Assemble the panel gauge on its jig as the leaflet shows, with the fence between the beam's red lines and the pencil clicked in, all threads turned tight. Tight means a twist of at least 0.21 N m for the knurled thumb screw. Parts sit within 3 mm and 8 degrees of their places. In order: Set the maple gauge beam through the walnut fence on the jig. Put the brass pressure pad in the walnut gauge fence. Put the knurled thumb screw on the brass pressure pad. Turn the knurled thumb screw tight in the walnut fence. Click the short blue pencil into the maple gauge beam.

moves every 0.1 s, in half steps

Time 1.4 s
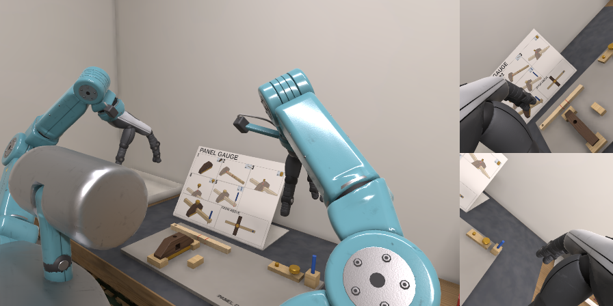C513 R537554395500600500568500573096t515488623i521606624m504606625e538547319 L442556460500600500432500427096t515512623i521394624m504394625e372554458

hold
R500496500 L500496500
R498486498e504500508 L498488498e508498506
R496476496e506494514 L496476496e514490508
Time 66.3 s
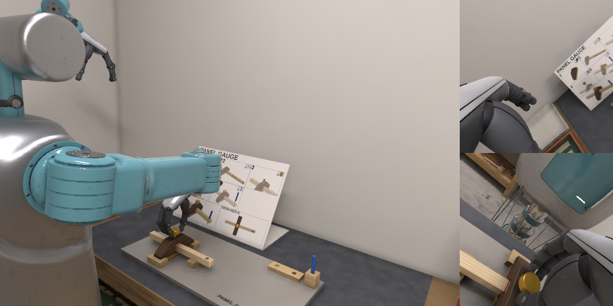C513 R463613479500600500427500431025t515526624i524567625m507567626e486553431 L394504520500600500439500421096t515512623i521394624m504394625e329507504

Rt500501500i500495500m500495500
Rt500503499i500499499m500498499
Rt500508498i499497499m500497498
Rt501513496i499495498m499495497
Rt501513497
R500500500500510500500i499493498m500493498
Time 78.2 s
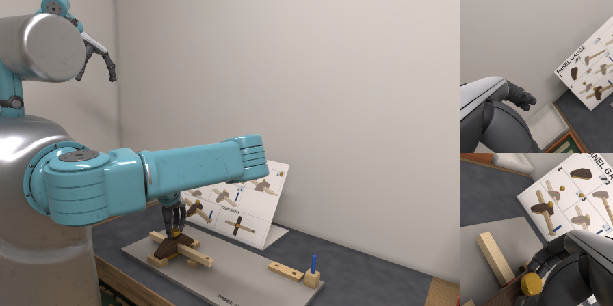C513 R463614479501600499519501598036t515521625i524572625m506573625e510538410 L394504520500600500439500421096t515512623i521394624m504394625e329508504

R502498500500402502500e513454472
R502498502502426502500
R502498504502450504500
R500500502500460502500
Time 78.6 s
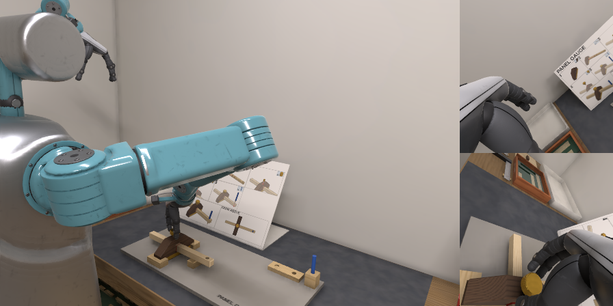C513 R463614479500600500462500592036t515521625i524572625m506573625e511530407 L394504520500600500439500421096t515512623i521394624m504394625e329507504

R504498504500460500500
R504498504500460500500e504514498
R502500502500454500500e525572481
R500502498500444500500e525604479
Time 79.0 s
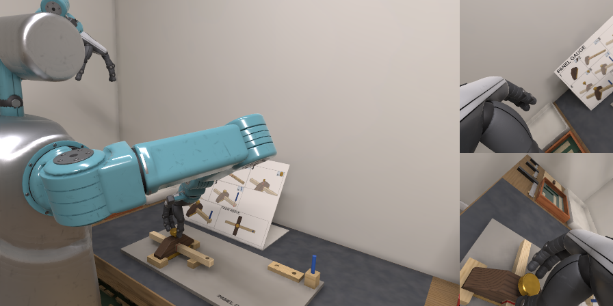C513 R463613479500600500436500577036t515521625i524572625m506573625e511533407 L394504520500600500439500421096t515512623i521394624m504394625e329508504

R502500498500436500500e508602492
R502500500500428500500e490588510
R500502500500412500500
R500502500500396500500
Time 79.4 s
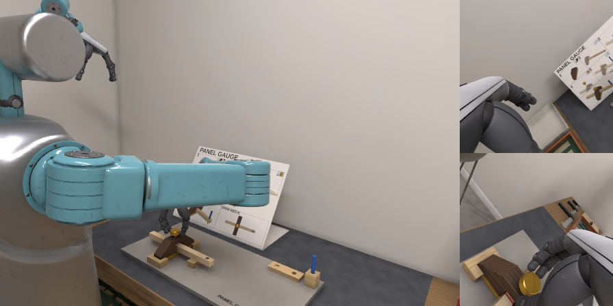C513 R464614479500600500405500532036t515521625i524572625m506573625e510551409 L394504520500600500439500421096t515512623i521394624m504394625e329507504

R500500502500388500500
R498500502500388500500
R498500502500388498500e403492587
R500500500500400496500
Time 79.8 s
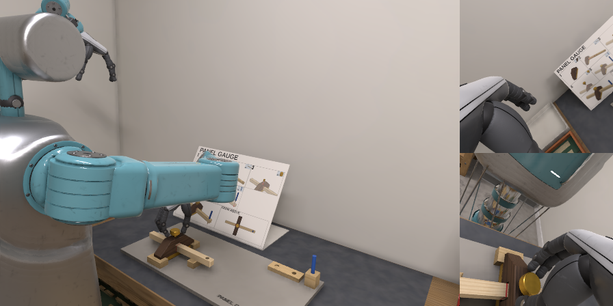C513 R463614479498600500412498452036t515521625i524572625m506573625e493554426 L394504520500600500439500421096t515512623i521394624m504394625e329507504

R500498502500442496500
hold
R504500500
Rt500505499i500497500m500496500
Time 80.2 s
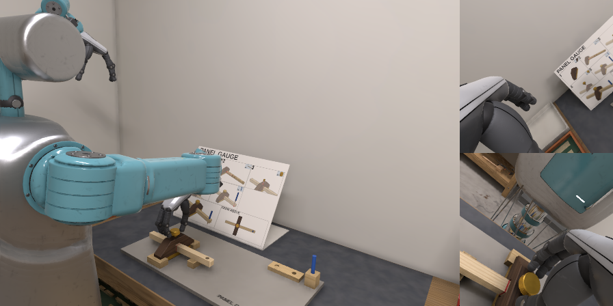C513 R463613479499600500427499432036t515521625i524572625m506573625e486553431 L394504520500600500439500421096t515512623i521394624m504394625e329508504

Rt500506499i500496500m500495500
Rt500505500
Rt500503500i500496500m500495500
Rt500503500i500496500m500495500
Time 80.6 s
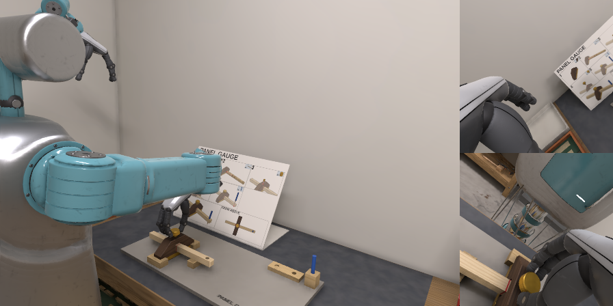C513 R463613479500600500427500432027t515526624i524569625m506568625e486553431 L394504520500600500439500421096t515512623i521394624m504394625e329508504

Rt500498500i500496500m500495500
Rt500501500i500501500m500499500
Rt501506499i499499500m500498499
Rt501512497i499497499m500496498
Rt501514497i499494499m500494498
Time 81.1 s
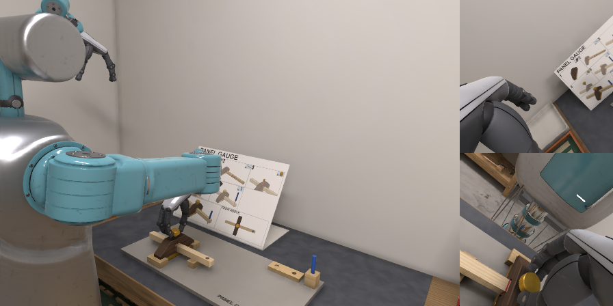C513 R463613479500600500427500432024t515528624i524567625m506566625e486553431 L394504520500600500439500421096t515512623i521394624m504394625e329508504

R500500500500512500500t501512497
R500500500500554500500t501512497i499493498m500493497
R500500498500592500500t501511497i499494498e586504435
R502502498500610500500
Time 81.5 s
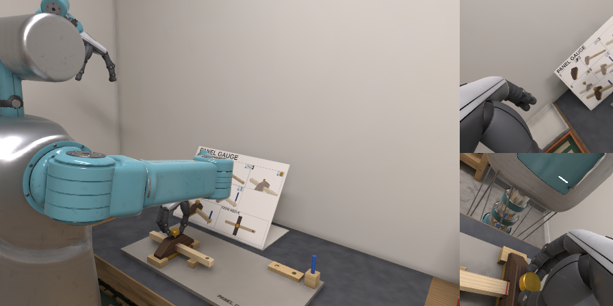C513 R463614479501600500412500453022t515528624i524566625m507565625e495554424 L394504520500600500439500421096t515512623i521394624m504394625e329508504

R502500498502614500500t501512497m499493498e589494409
R500500500502614502500
R500500500502608502500e556468428
R500500500500590502500
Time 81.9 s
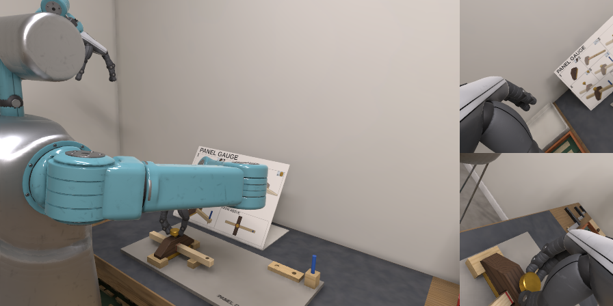C513 R463614479501600500409501542022t515528624i524566625m506565625e511550407 L394504520500600500439500421096t515512623i521394624m504394625e329507504

R500500500500574502500e521448473
R500500500502568502500
R500500500502564500500
R500500500500560502500e498456502
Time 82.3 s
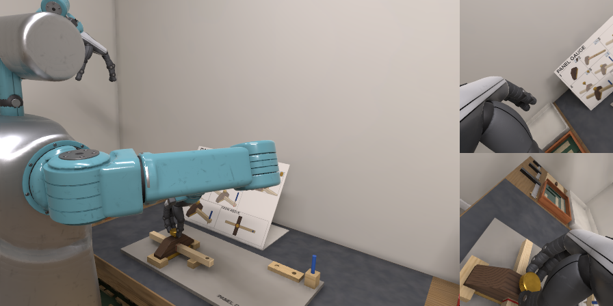C513 R463614479501600500442500581022t515528624i524566625m506565625e514539403 L394504520500600500439500421096t515512623i521394624m504394625e329507504

R498500500500556502500
R498500500500558500500
R498500500498574500500
R500500502500592500500
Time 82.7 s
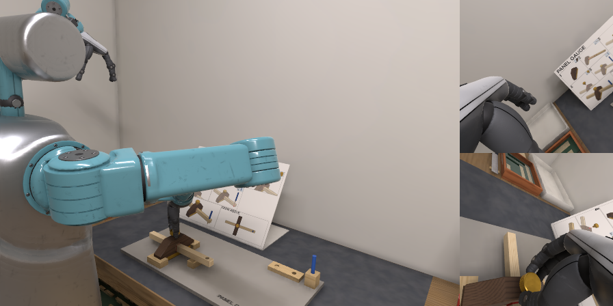C513 R463614479500600499484501599022t514528624i523566625m506565625e513540404 L394504520500600500439500421096t515512623i521394624m504394625e329507504

R500500502502604500500e473540541
R500500502502610500500
R500500502500614500500e444528572
R500500502498614498500t503513497
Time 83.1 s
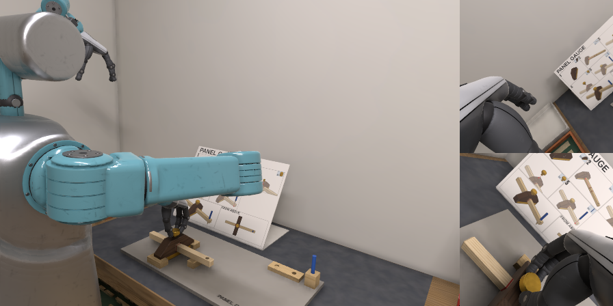C513 R463614479499600500559500581022t514528624i523565625m506565625e506548415 L394504520500600500439500421096t515512623i521394624m504394625e329507504

R500500502498614498500
R500500502498614498500e424522564
R500502500498612498500e424484562
R500500502500612498500t503512497i500496499m500494498
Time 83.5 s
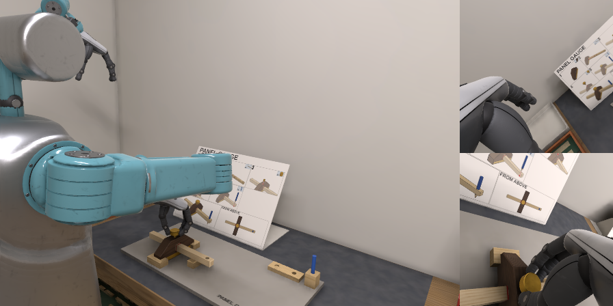C513 R463614479500600500599500511022t514528624i523565625m506565625e490551428 L394504520500600500439500421096t515512623i521394624m504394625e329507504

R500500500498580500500t502505499i500498500m500497499
R500500500498536500500t501500500i500501500m500501500
R500500500498510500500t500499500
Rt501499500i500502500m500502500
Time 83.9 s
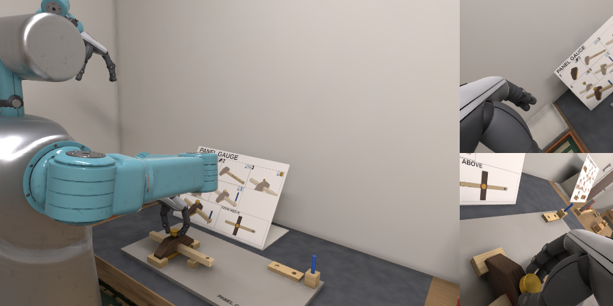C513 R463614480500600501597500475025t513526624i524566625m506566626e484553432 L394504520500600500439500421096t515512623i521394624m504394625e329507504

Rt501498500i500503500m500502500
Rt501496500i500504500m500504500
Rt501496500i500505500m500506500
hold
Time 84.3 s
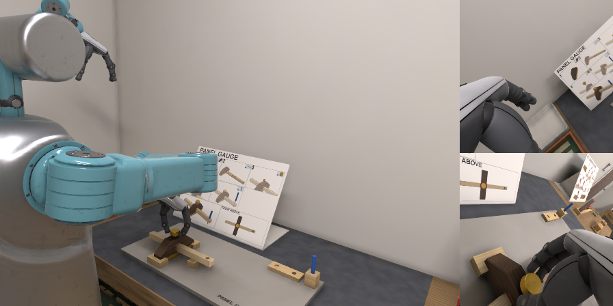C513 R463614480500600500597500475032t514523624i524570625m506570626e484553432 L394504520500600500439500421096t515512623i521394624m504394625e329507504

R500500498500498500500m500503500
R500500500500466500500e518482493
R500500500500424500500m500499500e541458481
R500500498500398500500
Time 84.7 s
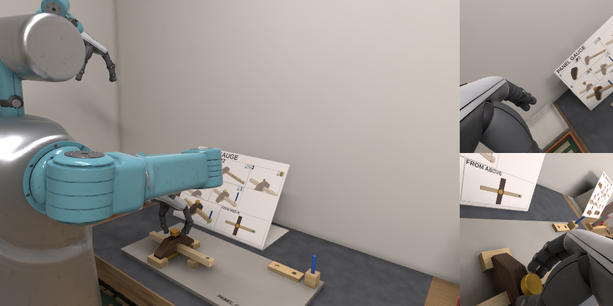C513 R463614480500600500600500501036t515522624i524572625m506573626e488549430 L394504520500600500439500421096t515512623i521394624m504394625e329508504

R500502498500390500500
R500502498500388502500
R500500498500388502500
R502498498500388500500e564472430
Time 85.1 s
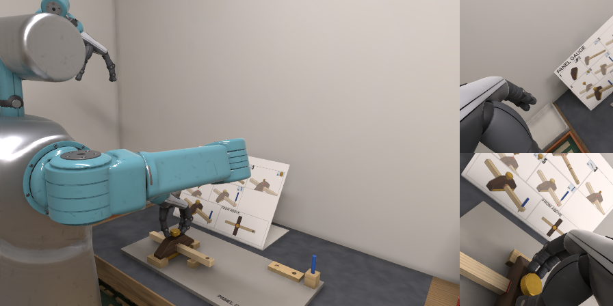C513 R463614479500600500566500575036t515521624i524572625m506572626e502543419 L394504520500600500439500421096t515512623i521394624m504394625e329508504

R502500500500390500500
R500500500500392502500e542468441
R502502500498392502500
R504500502500410502500
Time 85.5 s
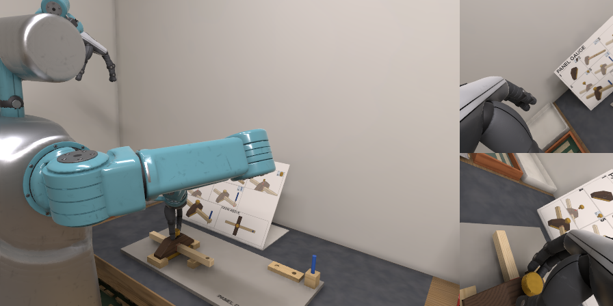C513 R463615478501600499491502600036t515521624i524572625m506572626e511535407 L394504520500600500439500421096t515512623i521394624m504394625e329508504

R502496504502440504500e496454496
R500498502500458502500
R500500500500462500500
R502500502500462500500e490482510
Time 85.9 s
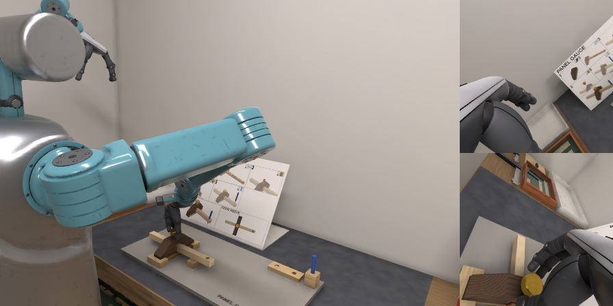C513 R463614479500600499457501590036t515521624i524572625m506572626e509526408 L394504520500600500439500421096t515512623i521394624m504394625e329507504

R504500504500462500500
R500500502500454500500e527578479
R500500500500442500500e525604479
R502502498500436500500e508602490
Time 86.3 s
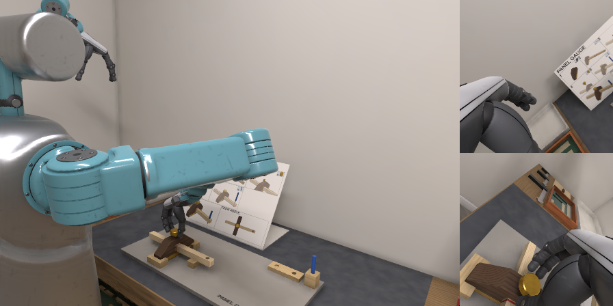C513 R463614479501600500431501572036t515521624i524572625m506572626e512539406 L394504520500600500439500421096t515512623i521394624m504394625e329507504

R502502498500428500500e490590510
R502502500500410500500
R500502500500394500500
R498500502500388500500
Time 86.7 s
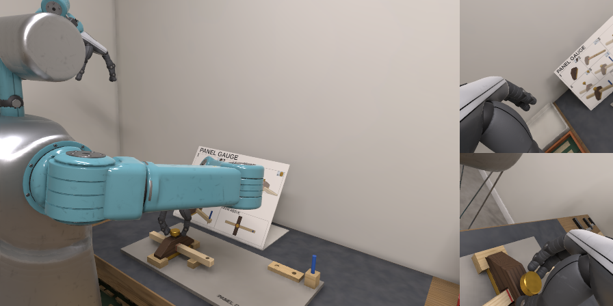C513 R464614479500600500401500510036t515521624i524572625m506572626e506554413 L394504520500600500439500421096t515512623i521394624m504394625e329507504

R498500502500404500500
R498498500500448500500
R500500500500484498500
hold
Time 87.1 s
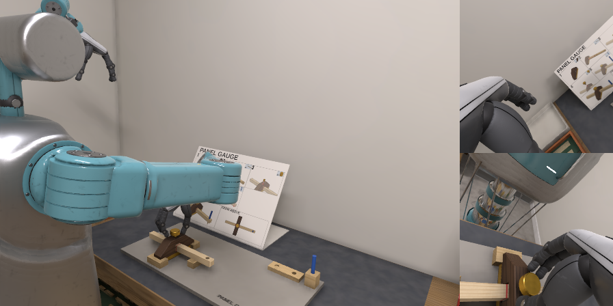C513 R463614479498600500406499467036t515521624i524572625m506572626e497555423 L394504520500600500439500421096t515512623i521394624m504394625e329507504

Rt500505500i500497501m500495500
hold
R500500500t500505500i500496500m500494500
Rt500504500i500494500m500494500
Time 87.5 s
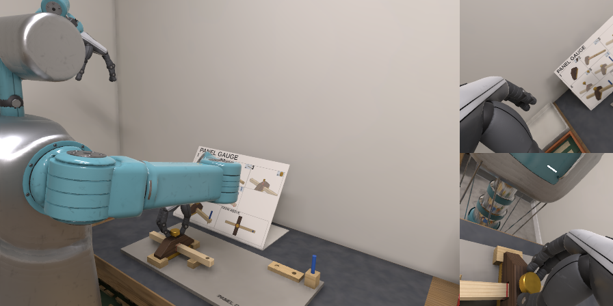C513 R463614479499600500406499467028t515526624i524569626m506567626e497555423 L394504520500600500439500421096t515512623i521394624m504394625e329507504

Rt500499500i500494500m500494500
Ri500495500m500499500
Rt501505499i500498499m500497498
Rt502518496i499494498m500493497
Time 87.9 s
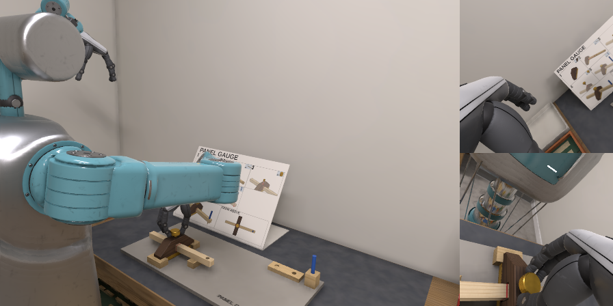C513 R463614479499600500406499467025t515525624i524565626m506565626e497555423 L394504520500600500439500421096t515512623i521394624m504394625e329507504

Rt503524493i498489496m500488495
Rt502522493
R500500500500514498500i498488496e512492490
R500500500500552498500
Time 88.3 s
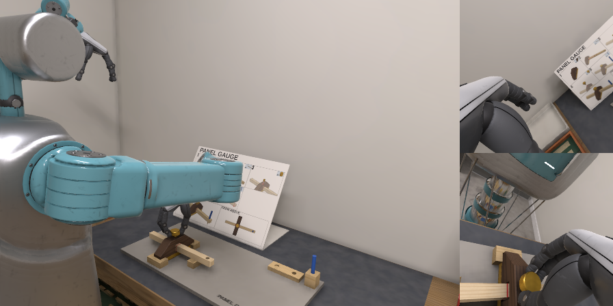C513 R463614479501600500403501476021t515528624i524565625m507564625e498554422 L394504520500600500439500421096t515512623i521394624m504394625e329507504

R502500500500584500500
R502500498500596502500t503524492i498487496m499487495e564490426
R500500498500596500500t503527490i498486495m499486494
R500500500500588500500t504530489i498484495m499484493
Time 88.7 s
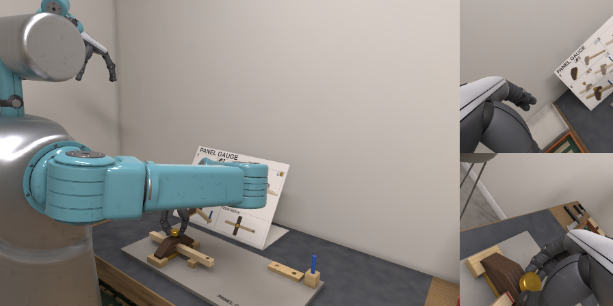C513 R463614479501600499409501542021t514528624i524564625m506563625e510552409 L394504520500600500439500421096t515512623i521394624m504394625e329507504

R500500500502582502500e527450465
R500500500502572502500
R500500500500562500500t504530488
R500500498500558500500e496444506
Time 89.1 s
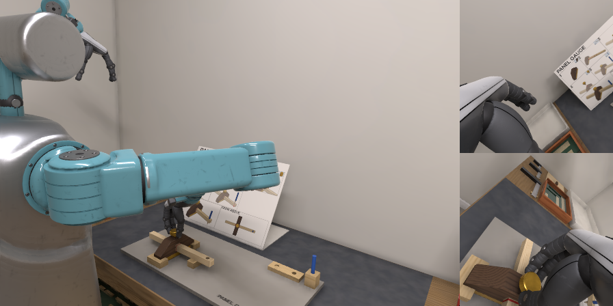C513 R463614479501600500442501581020t514528624i525564625m506563625e514541404 L394504520500600500439500421096t515512623i521394624m504394625e329507504

R498500498500558502500
R498500498500562502500
R498500500500566502500
R498500500500574500500
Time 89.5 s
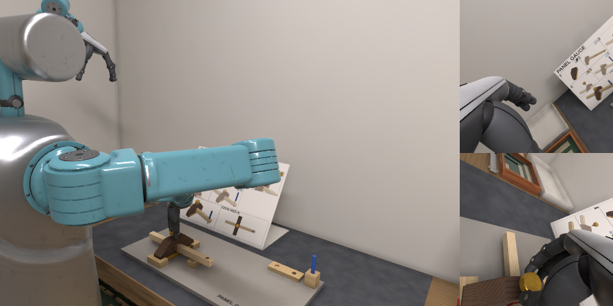C513 R463614479500600500477500597020t514528624i525564625m506563625e514540404 L394504520500600500439500421096t515512623i521394624m504394625e329508504

R498500502500586500500e483536527
R498498502500588500500
R500498502500572500500
R500498502500560500500
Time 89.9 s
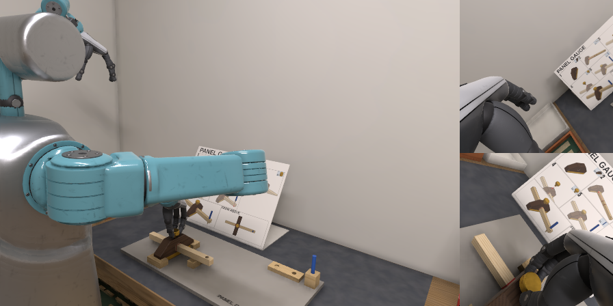C513 R463614479499600500539500592020t513528624i525563625m506563625e509546410 L394504520500600500439500421096t515512623i521394624m504394625e329507504

R500498500500554500500t507530488
R500498500498554498500e469510537
R500500500498552498500
R500500502500552500500
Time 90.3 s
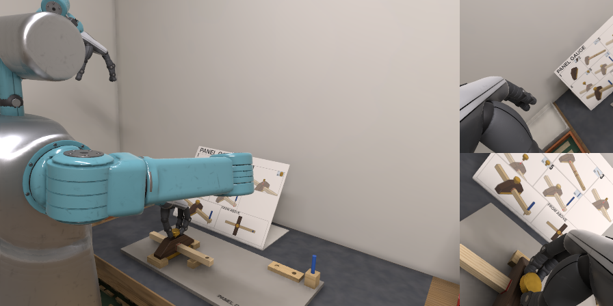C513 R463614479500600500568500574020t511528624i525563625m506564625e503549417 L394504520500600500439500421096t515512623i521394624m504394625e329507504

R500498500500554500500
R500498500498544500500t506518495i498492497m499491496e469510529
R498498500498524500500t502502500i499500500m500499500
Rt503499500i500502500m499500500
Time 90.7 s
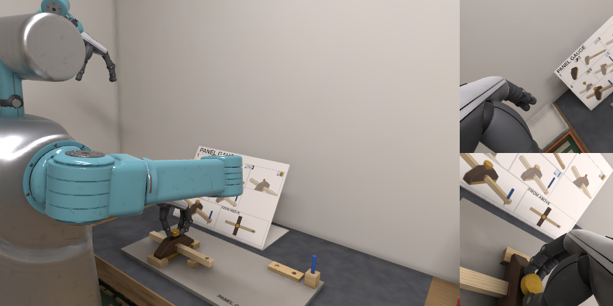C513 R463614479500600500586500551022t508527624i525563625m506566626e498552422 L394504520500600500439500421096t515512623i521394624m504394625e329507504

Rt503498500i500502500m500501500
Rt503498500i500503500m500501499
Rt501498500i500503500m500502499
Rt502494500i500508500m500507499
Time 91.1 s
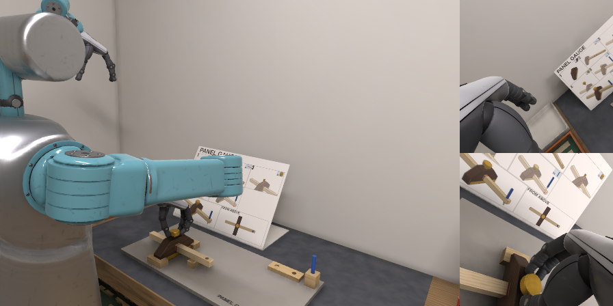C513 R463614479500600500586500551027t511525624i525566625m506568625e498552422 L394504520500600500439500421096t515512623i521394624m504394625e329507504

Rt503495500i499506500
Rt503497500m500504500
Rt503500500
hold
R500502500500480500500
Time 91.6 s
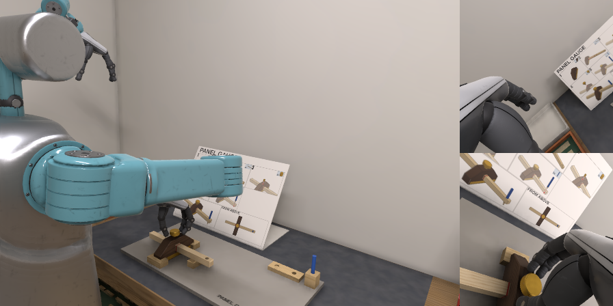C513 R463614479500600500586500551036t515521624i524572625m506573625e498552422 L394504520500600500439500421096t515512623i521394624m504394625e329507504

R502502500500440500500
R502500500500410500500e556470446
R500498498500398500500
R500498498502414500500
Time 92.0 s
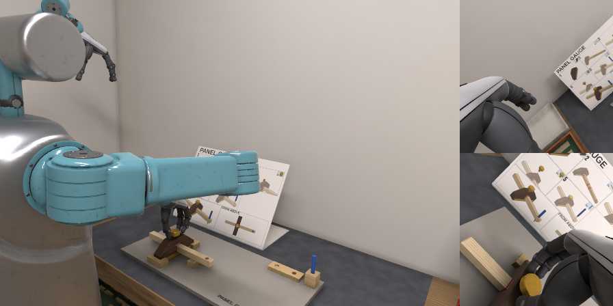C513 R463614479500600499554500584036t515521624i524572625m506573625e507547413 L394504520500600500439500421096t515512623i521394624m504394625e329508504

R500498500502454502500
hold
hold
Rt500504500i500495500m500495500
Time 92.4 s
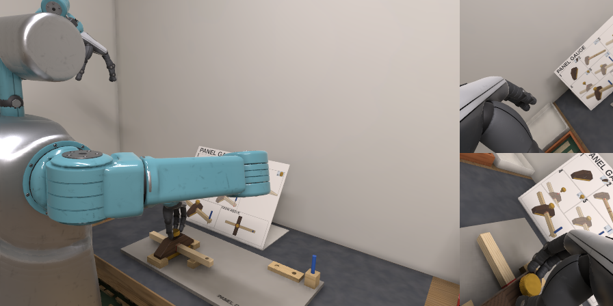C513 R463614479500600500526500596036t515521624i524572625m506573625e510546409 L394504520500600500439500421096t515512623i521394624m504394625e329507504

hold
Rm500495500
Rt500503500i500495500m500495500
Rt500498500m500495500
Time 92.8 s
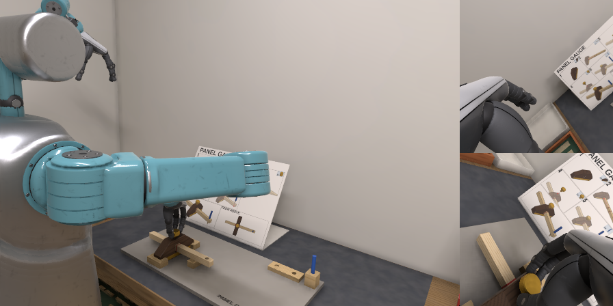C513 R463614479500600500527500596028t515524624i524567625m506568625e510546409 L394504520500600500439500421096t515512623i521394624m504394625e329507504

Ri500495500m500495500
Ri500495500m501500500
Rt501510499i499496499m500496498
Rt502522495i498491497m500491496
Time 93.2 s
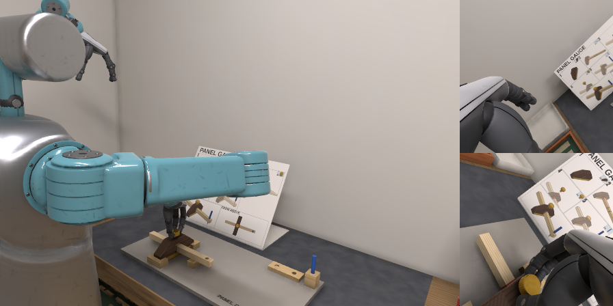C513 R463614479500600500527500596025t515524624i524563626m507564625e510546409 L394504520500600500439500421096t515512623i521394624m504394625e329507504

Rt502527492i498489495m499488495
R500500500500510500500t501520494i498490496m499490496e496496508
R500500500500530500500t501520494i498488496m499489496e485498522
R500500500500544500500
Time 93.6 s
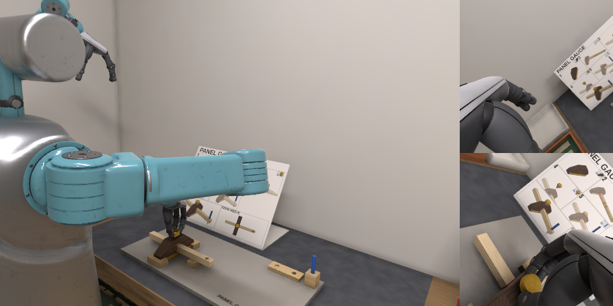C513 R463614479500600500532500595021t514527624i524563625m506564625e509546411 L394504520500600500439500421096t515512623i521394624m504394625e329508504

R502500500500550500500t504523493i498487496m500487495
R502500500500552498500t507526491i498487496m500485494
R502500500500554498500t509529490i497486495m499483493
R502500498500554500500
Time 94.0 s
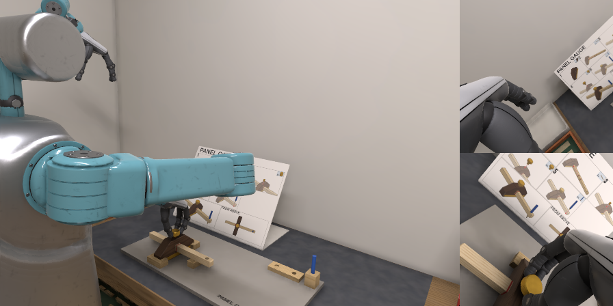C513 R463614480500600500568500573020t508528623i525560625m507564625e503550417 L394504520500600500439500421096t515512623i521394624m504394625e329507504

R502500498498552500500t512529489e467512531
R502500498498542500500t514529489m499483492
R500500496500524500500
Rt517529489m499482492
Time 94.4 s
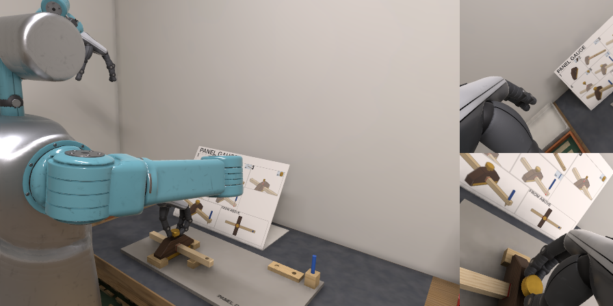C513 R463614480500600500586500551019t506528623i524560625m507565626e498552422 L394504520500600500439500421096t515512623i521394624m504394625e329507504

hold
hold
Rt511517496i498493498m498489496
R502500498498502500500t501501500i500499500m500499500
Rt500499500i500501500m500501500
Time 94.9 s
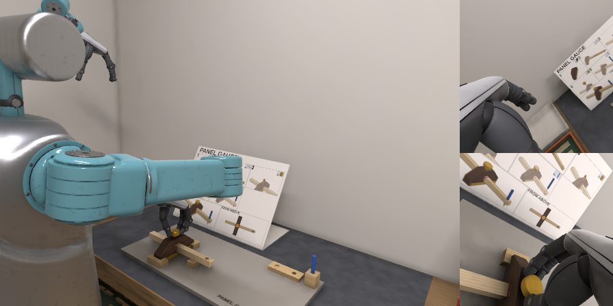C513 R463614480500600500586500551021t506527623i525561625m508566626e498552422 L394504520500600500439500421096t515512623i521394624m504394625e329507504

Rt500499500i500501500m500501500
R500502498t501499500i500502500m500502500
R500502498500492500500t501498500i500502500m500503500
R500500498500456500500t504493500i500510499m500507499
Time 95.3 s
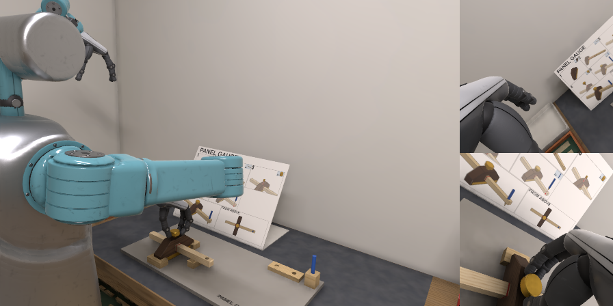C513 R463614479500600500583500556026t506525623i525564625m508568626e498552422 L394504520500600500439500421096t515512623i521394624m504394625e329507504

R500500500500418500500t506494500i500511499m499505499e550472454
R500498500500400500500t506497501i499508500
R500498498500404502500t505500501i499503501
R500498500500438502500i499500501
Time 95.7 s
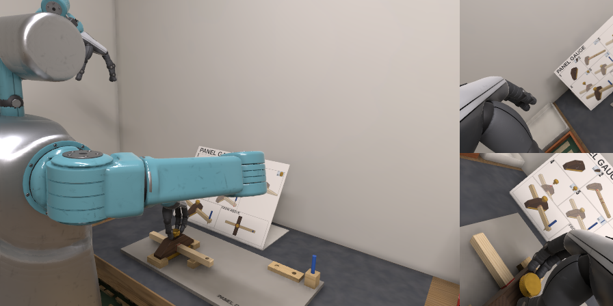C513 R463614479500600499532500595037t513520624i524573625m507573625e509547411 L394504520500600500439500421096t515512623i521394624m504394625e329507504

Rt502501500e510488486
R498500502502496500500i500499500
Rt501503500i500497500m500498500
Rt501505500i500494500m500495500
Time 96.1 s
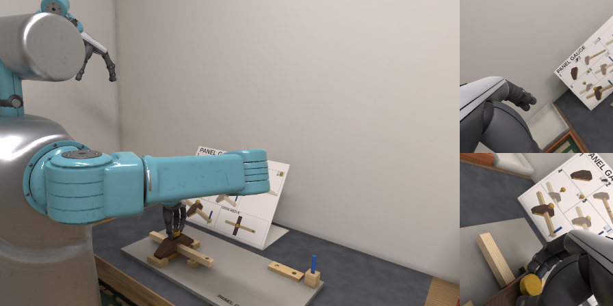C513 R463614479500600500527500596034t515522624i524571626m507572625e510546409 L394504520500600500439500421096t515512623i521394624m504394625e329507504

hold
Rt500504500i500494500m500495500
Rt500499500i500494500m500495500
Ri500494500m500495500
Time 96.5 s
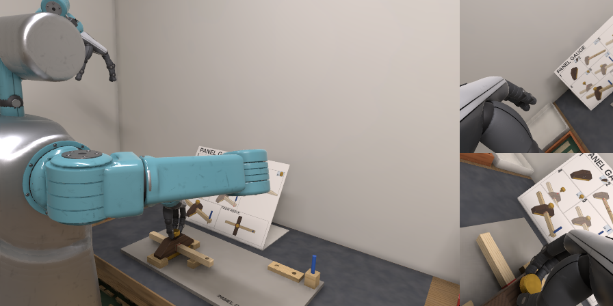C513 R463614479500600500527500596026t515524624i524564626m507566625e510546409 L394504520500600500439500421096t515512623i521394624m504394625e329507504

Ri500494500m500495500
Rt501506499i499497499m500498499
R500500498t502518496i498492497m499494497
Rt503529491i498487495m499489495
R500500500500502500500t503530489i498484494m499487494
